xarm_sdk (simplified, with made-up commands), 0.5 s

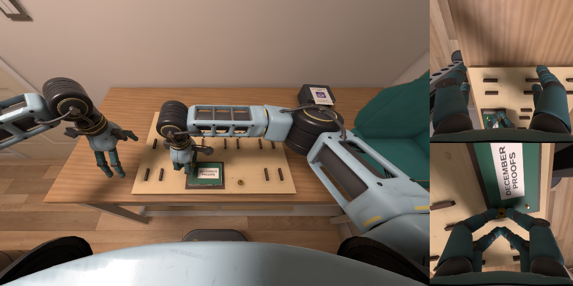R 361 95 56, 0 0 -100, -98 19 0, 11, tips 19 -13 130, 19 14 131, -19 4 131, -19 -6 130. L 367 294 110, 0 0 -100, 100 -1 0, 112, tips 19 65 131, 19 -65 131, -19 -66 131, -19 65 131. Base. Head 0 56. Camera 124 2 539, 56 0 -83, 0 -100 0
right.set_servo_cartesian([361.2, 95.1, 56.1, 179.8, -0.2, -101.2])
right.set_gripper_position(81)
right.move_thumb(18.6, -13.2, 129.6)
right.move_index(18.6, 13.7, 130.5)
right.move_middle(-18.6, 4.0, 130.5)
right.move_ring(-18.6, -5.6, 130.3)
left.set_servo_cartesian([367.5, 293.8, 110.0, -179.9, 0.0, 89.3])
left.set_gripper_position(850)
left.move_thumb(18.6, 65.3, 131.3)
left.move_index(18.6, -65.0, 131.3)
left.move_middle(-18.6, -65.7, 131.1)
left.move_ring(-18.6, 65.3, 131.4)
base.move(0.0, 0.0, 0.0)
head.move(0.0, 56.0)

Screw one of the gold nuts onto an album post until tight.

right.set_servo_cartesian([365.1, 94.1, 56.5, 179.8, -0.3, -113.7])
right.set_gripper_position(0)
right.move_thumb(18.7, 7.4, 118.8)
right.move_index(18.6, -20.3, 109.5)
right.move_middle(-18.6, -28.3, 106.7)
right.move_ring(-18.6, 25.2, 107.7)
left.set_servo_cartesian([367.6, 293.6, 110.0, -179.9, -0.1, 89.3])
left.move_thumb(18.6, 65.2, 131.3)
left.move_index(18.6, -64.9, 131.4)
left.move_middle(-18.6, -66.5, 131.1)
left.move_ring(-18.6, 65.6, 131.4)
base.move(-0.1, 0.0, 0.0)
